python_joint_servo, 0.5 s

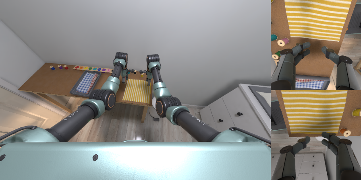R joints 42 -14 59 -11 -101 13, 615 -114 130, 0 -1 -100, 99 -10 0, 31, tips 0 -24 146, 12 24 147, -12 24 147. L joints 49 -15 46 -10 -96 5, 636 89 130, 0 0 -100, -99 10 0, 30, tips 0 24 145, 12 -23 147, -12 -23 147. Torso joints 775. Base. Head 0 56. Camera 127 0 744, 55 0 -83, 0 -100 0
right.servo_j([0.727, -0.248, 1.034, -0.194, -1.769, 0.228])
right.gripper.move(0.031)
right.move_thumb(0.000, -0.024, 0.146)
right.move_index(0.012, 0.024, 0.147)
right.move_middle(-0.012, 0.024, 0.147)
left.servo_j([0.853, -0.269, 0.806, -0.178, -1.675, 0.086])
left.gripper.move(0.030)
left.move_thumb(0.000, 0.024, 0.145)
left.move_index(0.012, -0.023, 0.147)
left.move_middle(-0.012, -0.023, 0.147)
torso.move(0.775)
base.move(0.000, 0.000, 0.000)
head.move(-0.001, 0.979)

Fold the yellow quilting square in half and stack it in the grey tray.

right.servo_j([0.723, -0.249, 1.034, -0.195, -1.765, 0.229])
right.move_index(0.012, 0.024, 0.146)
left.servo_j([0.851, -0.269, 0.802, -0.178, -1.670, 0.086])
left.move_middle(-0.012, -0.024, 0.146)
torso.move(0.735)
